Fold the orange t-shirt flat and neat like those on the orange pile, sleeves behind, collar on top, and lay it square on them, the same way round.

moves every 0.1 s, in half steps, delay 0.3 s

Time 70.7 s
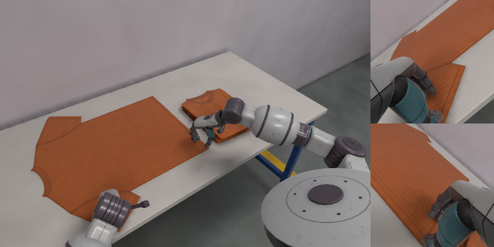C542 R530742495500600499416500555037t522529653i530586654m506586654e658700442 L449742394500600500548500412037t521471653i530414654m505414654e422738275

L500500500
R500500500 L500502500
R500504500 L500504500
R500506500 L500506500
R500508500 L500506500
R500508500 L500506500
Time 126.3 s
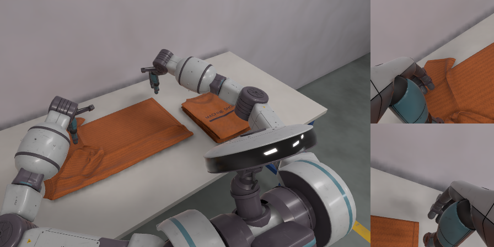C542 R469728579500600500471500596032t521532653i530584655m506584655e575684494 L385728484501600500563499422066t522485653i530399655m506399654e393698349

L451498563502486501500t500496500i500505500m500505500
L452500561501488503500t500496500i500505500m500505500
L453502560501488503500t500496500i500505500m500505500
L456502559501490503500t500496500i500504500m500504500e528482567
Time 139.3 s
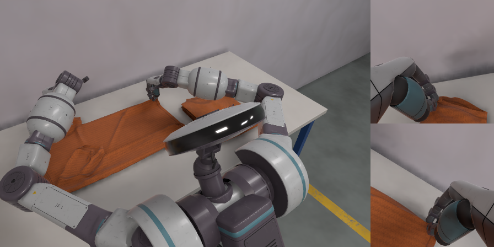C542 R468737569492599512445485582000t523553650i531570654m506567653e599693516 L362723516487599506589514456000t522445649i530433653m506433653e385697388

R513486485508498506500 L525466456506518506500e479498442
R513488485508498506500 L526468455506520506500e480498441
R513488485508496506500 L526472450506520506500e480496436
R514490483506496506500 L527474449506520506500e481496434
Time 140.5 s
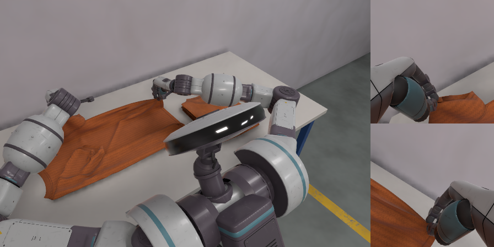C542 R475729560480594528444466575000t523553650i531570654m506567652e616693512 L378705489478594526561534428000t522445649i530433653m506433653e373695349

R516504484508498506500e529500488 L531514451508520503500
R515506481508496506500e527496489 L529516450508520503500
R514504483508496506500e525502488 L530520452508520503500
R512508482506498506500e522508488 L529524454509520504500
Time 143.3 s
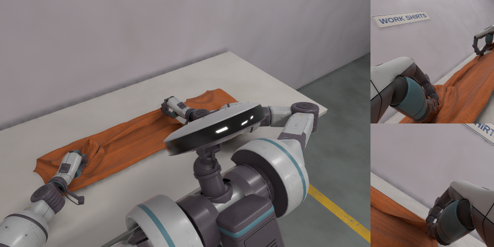C542 R486741546456575550450433556000t522553650i531570654m506567652e637704499 L405740451504574567496567426000t522445649i530433653m506433653e385701285

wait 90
R503498499t502517493
R505498496t501511496i499489496m500498499
R506496494t500498500i499498499m500504501e506488499
R504496493t499491503i499502501m500505502
R504494493t499486503i499507501m500509502
R506498494t500489503i500505501m500504502
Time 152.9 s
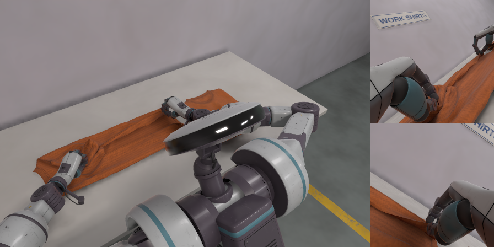C542 R486741546456575550450434556000t522553651i531570654m506567652e638704499 L405740451504575566496567426000t522445649i530433653m506433653e385701285

R506496494t500492501i500506500m500505500
R506498494t500500499i500500499m500500499 L500500500
R506498494t500498500i500503500m500503500
R506496494t500501500i500501500m500501500
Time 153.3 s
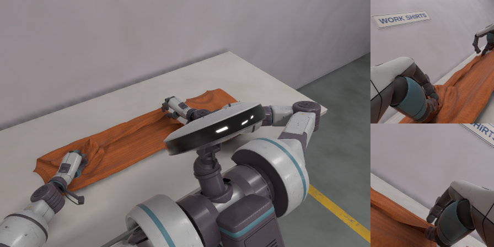C542 R487740544456575550450433556013t521541654i530575655m506575655e639702499 L405740451504575566496567426000t522445649i530433653m506433653e385701285

R506496494t500496500i500504500m500504500
R504496493t500494500i500506500m500507500
Rm500506500
hold
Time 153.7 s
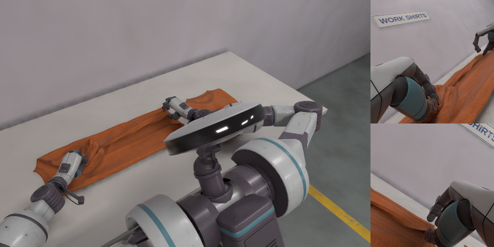C542 R488739543456575550450433556018t521539654i530577655m506577654e640701498 L405740451504575566496567426000t522445649i530433653m506433653e385701285

hold
R500500500
hold
hold
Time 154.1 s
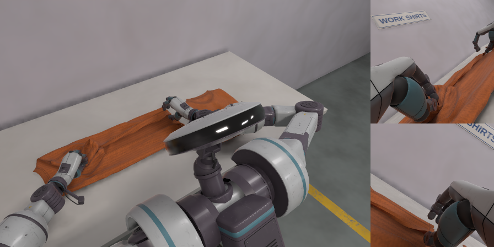C542 R489739542456575550450434556029t521533653i530583655m506583654e641701498 L405740451504575566496567426000t522445649i530433653m506433653e385701285

R498496503493500496500
R496492507490500491500
R492486509485502487500
R492488509481502485500
R490486508480502484500
R492486509478502483500
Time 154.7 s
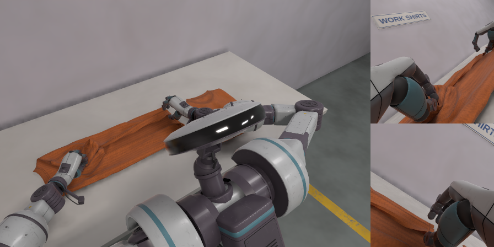C542 R489738543458578547449437558030t521533653i530583655m506583654e640700499 L405740451504575566496567426000t522445649i530433653m506433653e385701285

R491486510476502482500
R489486512477502480500
R488488511476502479500e459474525
R486490510474502478500e455472528
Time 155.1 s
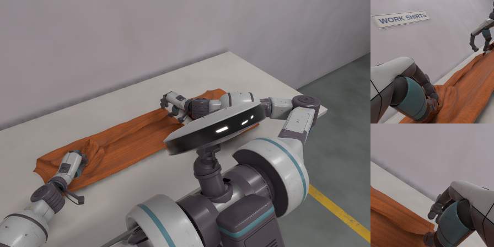C542 R487736544468588536443452567030t521533653i530583655m506583654e635696502 L405740451504575566496567426000t522445649i530433653m506433653e385701285

R488492511471502478500
R488496511471502478500
R488496511472502477500
R489500509472502477500
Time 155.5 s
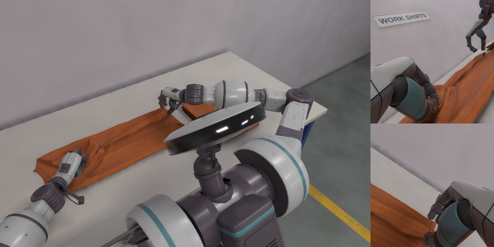C542 R486735546482596520439473574030t521533653i530583655m506583654e627692507 L405740451504575566496567426000t522445649i530433653m506433653e385701285

R487500508474502478500
R489504509474502478500
R489506509476502479500
R490510508476502479500e444490515
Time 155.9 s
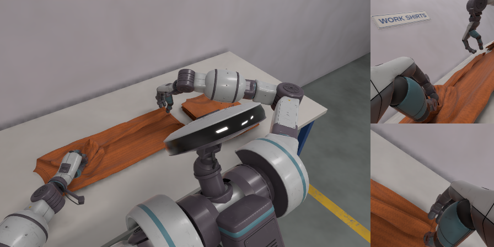C542 R484735547498600501438498578030t521533653i530583655m506583654e616689512 L405740451504575566496567426000t522445649i530433653m506433653e385701285

R491510506477502480500e445488514
R491510506478502483500
R491512503480502484500
R492510504481502485500
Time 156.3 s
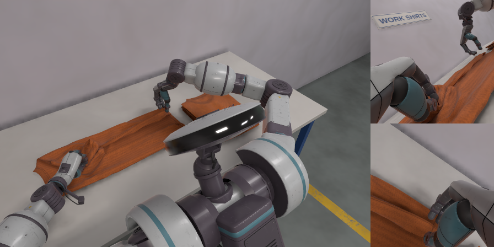C542 R482736548512598482440521577030t521533653i530583655m506583654e604687516 L405740451504575566496567425000t522445649i530433653m506433653e385701285

R493510503486500486500
R497510501486500488500
R509508487
R522506471
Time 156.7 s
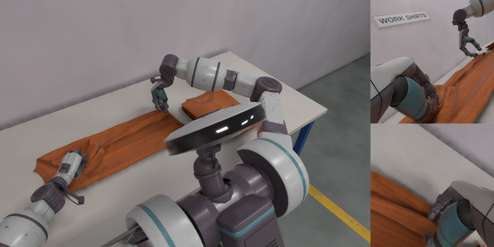C542 R481738548523592468445540573030t521533653i530583655m506583654e594687518 L405740451504575566496567426000t522445649i530433653m506433653e385701285

R529504464501500498500
R526502465e532496495
R520504467e527494496
R516504470
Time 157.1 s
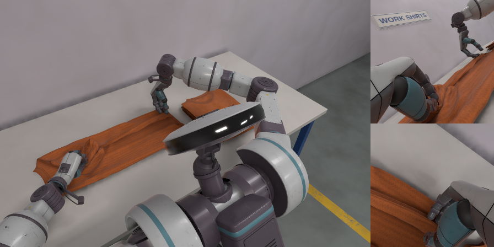C542 R483739545528588462447547571030t521533653i530583655m506583654e592687518 L405741451504575566496567426000t522445649i530433653m506433653e385701285

R512502475
R510500478
R507502478
R505502482
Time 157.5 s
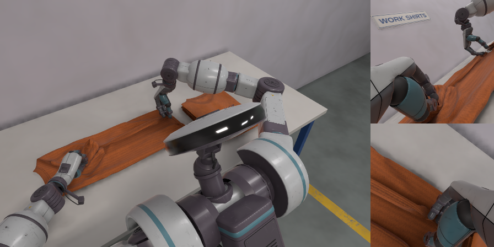C542 R487740538528588463447547571030t521533653i530583655m506583654e598687517 L405740451504575566496567426000t522445649i530433653m506433653e385701285

R500502486
R495502487
R482500480
R469500474500496500500
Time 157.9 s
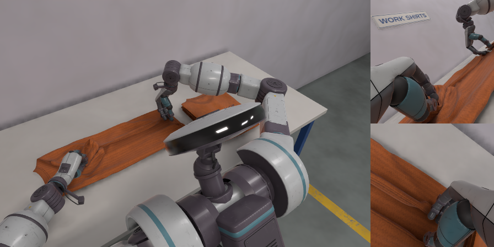C542 R489740534528588463447547571030t521533653i530583655m506583654e601687516 L405740451504575566496567426000t522445649i530433653m506433653e385701285

R461500472
R461500472500494500500e465500505
R463500473e468496505
R461500472499496502500e465496505
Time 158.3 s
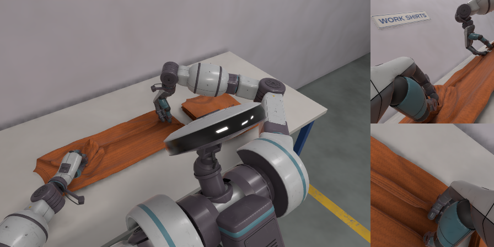C542 R486740530529588463447547570030t521533653i530583655m506583654e598688517 L405740451504575566496567426000t522445649i530433653m506433653e385701285

R463500473500496500500
R460498473500494500500
R462498474
R461500472500496500500
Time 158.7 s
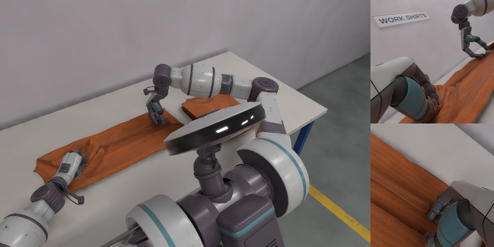C542 R478740524530588463445547569030t521533653i530583655m506583654e591687518 L405740451504575566496567426000t522445649i530433653m506433653e385701285

R463500473500496500500
R461500472499494502500
R463500473
R461500472500496500500e461496500
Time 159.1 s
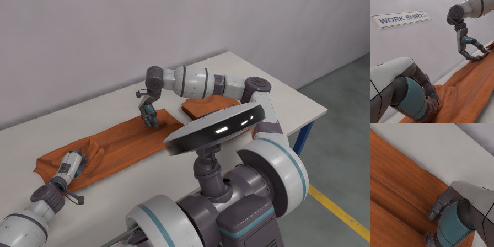C542 R470740519531588464443547567030t521533653i530583655m506583654e583688519 L405740451504575566496567426000t522445649i530433653m506433653e385701285

R463500473500496500500e461494500
R461500472500494500500e460496499
R463502473500494500500
R461500472
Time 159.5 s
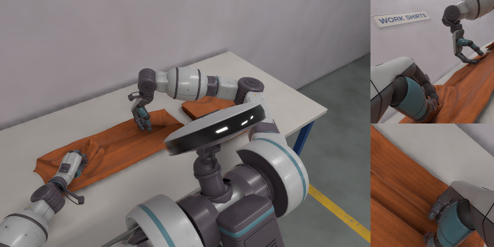C542 R463740513532588465440547565030t521533653i530583655m506583654e576688519 L405740451504575566496567426000t522445649i530433653m506433653e385701285

R463500473500496500500
R461500472500496500500
R463500473500496500500
R463500473500496500500
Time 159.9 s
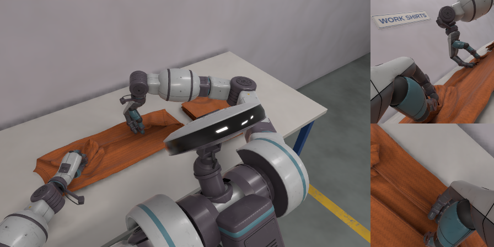C542 R455740508533588466438547563030t521533653i530583655m506583654e568688519 L405740451504575566496567426000t522445649i530433653m506433653e385701285

R463498473500494500500e465494495
R461500472
R461500472502496501500
R463502473501496503500
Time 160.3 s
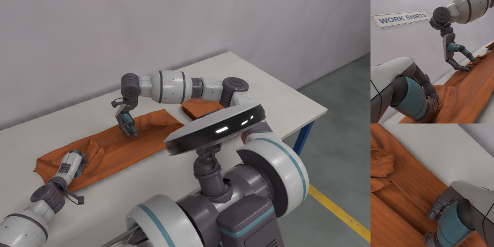C542 R447740502535588467436548561030t521533653i530583655m506583654e559689518 L405740451504575566496567426000t522445649i530433653m506433653e385701285

R463500473499494502500
R463500473500494500500
R461500472e461494490
R463500473500496500500
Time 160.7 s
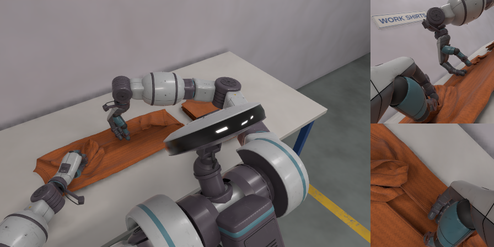C542 R439740496535588469434547559030t521533653i530583655m506583654e551688516 L405740451504575566496567426000t522445649i530433653m506433653e385701285

R463498473500496500500
R465500474500496500500
R477500484
R491500492
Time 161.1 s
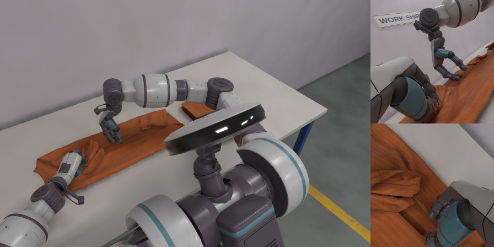C542 R432740491537588470432547556030t521533653i530583655m506583654e543688514 L405740451504575566496567426000t522445649i530433653m506433653e385701285

L500500500
hold
hold
R499492502501496503500t500499500i500501500m500501500
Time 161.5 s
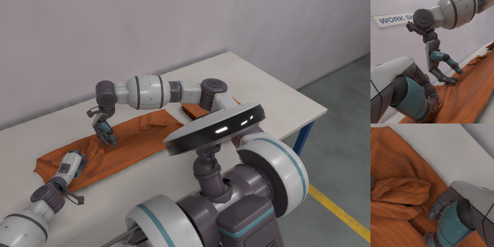C542 R427740487537588470431548555030t521533653i530583655m506583654e537688512 L405740451504575566496567426000t522445649i530433653m506433653e385701285

R497484501503492507500
R496476499503490509500t500498500i500502500m500502500
R495474497503490509500i500501500m500501500
R492474497503488509500t500498500i500502500m500502500
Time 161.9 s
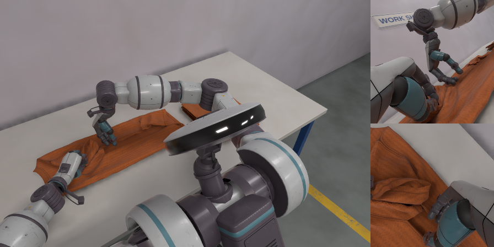C542 R427740487537588471431547555030t521533653i530583655m506583654e537688513 L405740451504575566496567426000t522445649i530433653m506433653e385701285

R488474497503488509500i500501500m500501500
R482476498505486511500t500498500i500502500m500502500e502486501
R478476497505486513500i500501500m500501500
R475480498505486513500t501498500i500502500m500502500
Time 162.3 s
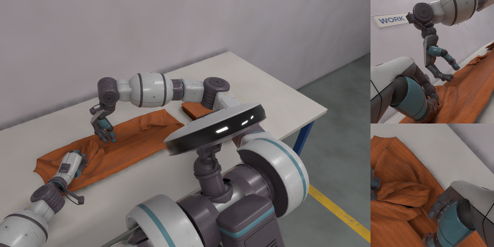C542 R426735487533591476424541550033t521532653i530585655m506585654e539687513 L405740451504575566496567426000t522445649i530433653m506433653e385701285

R473484497504484512500i500501500m500501500
R471488497504484512500t500498500i500502500m500502500
R469492496504484515500i500501500m500501500
R469496496506484516500t500498500i500502500m500502500
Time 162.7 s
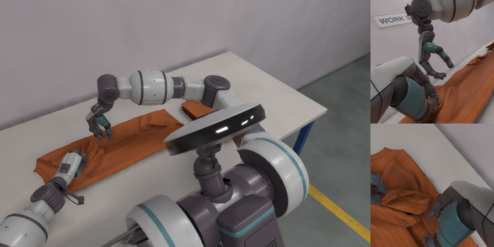C542 R421730487527595482416532543037t521530653i530587655m506587654e539685513 L405740451504575566496567426000t522445649i530433653m506433653e385701285

R469500496505484513500i500501500m500501500
R469506496505484513500t500498500i500501500m500501500
R471512497505484513500i500501500m500501500
R475516498504484515500t500498500i500502500m500502500
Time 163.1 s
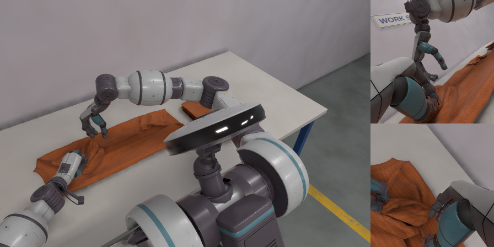C542 R414728487520597489409523534040t521528653i530588655m506588654e538686513 L405740451504575566496567426000t522445649i530433653m506433653e385701285

R479518498504486515500i500501500m500501500e504516501
R482522498504486512500t500498500i500502500m500502500
R486524495504488512500i500501500m500501500
R489528498504488512500t500498500i500502500m500502500
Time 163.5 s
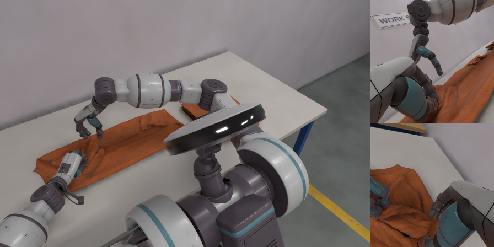C542 R408730486512599494404513524044t521526653i530590655m506590654e536689512 L405740451504575566496567426000t522445649i530433653m506433653e385701285

R496528499503490509500i500501500m500501500
R497526501504490508500t500498500i500501500m500502500
R498524499503492507500i500501500m500501500
R498516499501494506500
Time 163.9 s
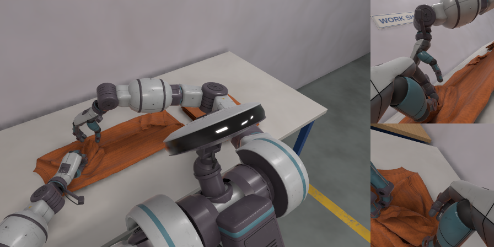C542 R405735486504600498401504515047t521525653i530592655m506592654e538693512 L405740451504575566496567426000t522445649i530433653m506433653e385701285

hold
hold
hold
hold
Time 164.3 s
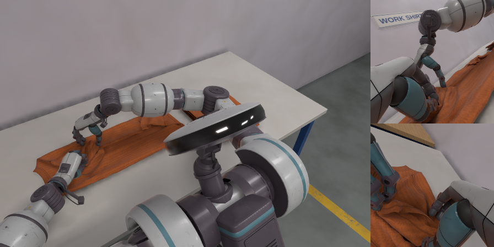C542 R404740486500600500400500509050t521523653i530593655m506593655e540697512 L405740451504575566496567426000t522445649i530433653m506433653e385701285

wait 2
R497500501499500490500
R494500501498500482500
R487500501498502474500
R486504503497502469500
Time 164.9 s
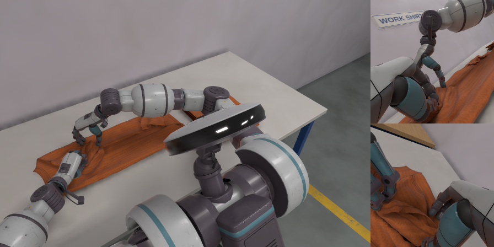C542 R404740486500600500400500509050t521523653i530593655m506593655e540698512 L405740451504575566496567426000t522445649i530433653m506433653e385701285

R487502501496500466500e432462476
R487500501498500467500
R489500502499500473500
R492502502498500477500t501502500i500498500m500498500
